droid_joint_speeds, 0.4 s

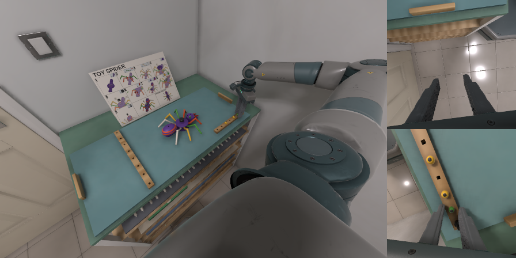R joints 70 93 -84 105 -93 77 -49, 410 -633 840, 0 0 -100, 88 -47 0, 30. L joints 84 65 -81 118 89 -94 -34, 510 362 928, 0 -1 -100, -100 -6 0, 50. Torso joints 666. Base. Head -39 49. Camera 114 -50 1388, 51 -41 -76, -63 -78 0

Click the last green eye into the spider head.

[0.00, 0.00, 0.00, 0.00, 0.01, -0.01, -0.02, 1.00, 0.00, 0.00, 0.00, 0.00, 0.00, 0.00, 0.00, 0.61, 0.000, 0.000, 0.000, 0.000, 0.00, 0.00]
